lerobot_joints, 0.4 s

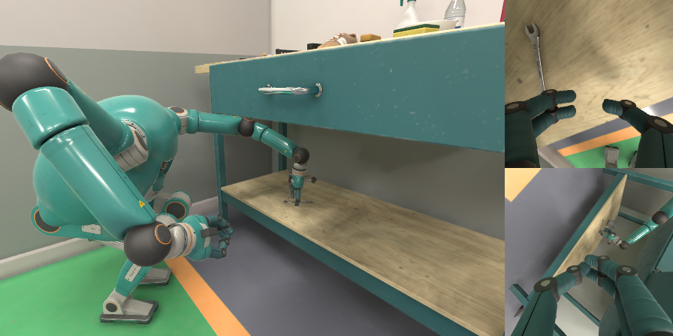R joints 73 134 -84 115 28 59 8, 444 -379 259, 41 80 -43, -25 55 79, 0, tips 0 -6 144, 12 2 146, -12 2 146. L joints 121 52 -90 63 -93 78 -51, 697 230 62, -6 17 -98, -3 -99 -17, 34, tips 0 26 130, 12 -24 130, -12 -24 130. Torso joints 16. Camera 525 -943 599, -2 95 -30, 100 1 -3
{"right_j1.pos": 73.0, "right_j2.pos": 133.8, "right_j3.pos": -83.6, "right_j4.pos": 115.0, "right_j5.pos": 27.7, "right_j6.pos": 59.0, "right_j7.pos": 8.0, "right_grip.pos": 0, "right_thumb_x.pos": 0.0, "right_thumb_y.pos": -6.3, "right_thumb_z.pos": 144.2, "right_index_x.pos": 11.5, "right_index_y.pos": 2.3, "right_index_z.pos": 146.1, "right_middle_x.pos": -11.5, "right_middle_y.pos": 2.3, "right_middle_z.pos": 146.1, "left_j1.pos": 121.5, "left_j2.pos": 52.2, "left_j3.pos": -90.1, "left_j4.pos": 63.5, "left_j5.pos": -93.2, "left_j6.pos": 78.1, "left_j7.pos": -50.9, "left_grip.pos": 27, "left_thumb_x.pos": 0.0, "left_thumb_y.pos": 26.3, "left_thumb_z.pos": 129.7, "left_index_x.pos": 11.5, "left_index_y.pos": -24.4, "left_index_z.pos": 130.5, "left_middle_x.pos": -11.5, "left_middle_y.pos": -24.4, "left_middle_z.pos": 130.5, "t1.pos": 15.9}

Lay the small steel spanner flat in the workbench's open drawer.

{"right_j1.pos": 73.0, "right_j2.pos": 133.8, "right_j3.pos": -83.6, "right_j4.pos": 115.0, "right_j5.pos": 27.7, "right_j6.pos": 59.1, "right_j7.pos": 8.0, "right_grip.pos": 0, "right_thumb_x.pos": 0.0, "right_thumb_y.pos": -5.8, "right_thumb_z.pos": 144.1, "right_index_x.pos": 11.5, "right_index_y.pos": 1.6, "right_index_z.pos": 145.9, "right_middle_x.pos": -11.5, "right_middle_y.pos": 1.6, "right_middle_z.pos": 145.9, "left_j1.pos": 117.1, "left_j2.pos": 61.1, "left_j3.pos": -84.9, "left_j4.pos": 57.8, "left_j5.pos": -88.0, "left_j6.pos": 72.3, "left_j7.pos": -68.4, "left_grip.pos": 27, "left_thumb_x.pos": 0.0, "left_thumb_y.pos": 26.6, "left_thumb_z.pos": 129.5, "left_index_x.pos": 11.5, "left_index_y.pos": -24.7, "left_index_z.pos": 130.6, "left_middle_x.pos": -11.5, "left_middle_y.pos": -24.7, "left_middle_z.pos": 130.6, "t1.pos": 15.9}
